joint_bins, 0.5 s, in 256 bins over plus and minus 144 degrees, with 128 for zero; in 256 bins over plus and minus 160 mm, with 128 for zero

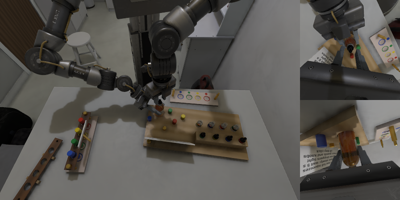R joints 46 40 -97 108 7 -26 55, 482 -69 66, 52 67 -53, -79 62 0, 43. L joints 98 -16 -124 79 -56 15 -153, 481 -72 147, 0 0 -100, -33 94 0, 32. Torso joints 788. Base. Camera 799 -193 666, -53 13 -84, 25 97 -1

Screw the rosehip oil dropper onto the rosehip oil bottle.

128 128 128 128 128 128 128 78 123 130 136 126 119 122 169 74 128 128 128 128
